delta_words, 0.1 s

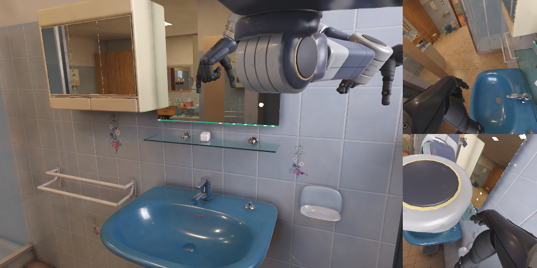R 419 45 669, -32 95 7, -49 -23 84, 96, tips 15 -12 123, 21 106 124, 4 106 125, -13 107 122, -28 104 102. L 42 21 775, 10 97 23, 98 -13 13, 63, tips 15 6 124, 15 -99 125, 6 -44 74, -10 -40 66, -22 -39 60. Camera 1352, 0 21 98, 100 2 0

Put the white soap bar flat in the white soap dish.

R away 1 L left 5 down 18 away 30 tipaway 2 cw 2 tipleft 1 close 16t500487500i500513500m500500500r500500500l500500499
